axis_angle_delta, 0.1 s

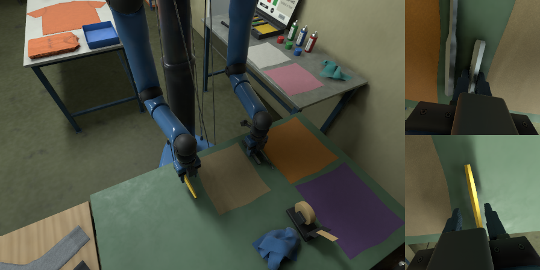R 438 -178 214, 0 0 -100, 7 -100 0, 45. L 422 155 171, 0 0 -100, 1 -100 0, 17. Base. Camera 834 -309 1007, -56 27 -78, 42 91 2

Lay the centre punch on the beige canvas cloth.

left position: 0.0 -0.1 0.9; gripper: 0.0
base: 0.0 0.0 0.0
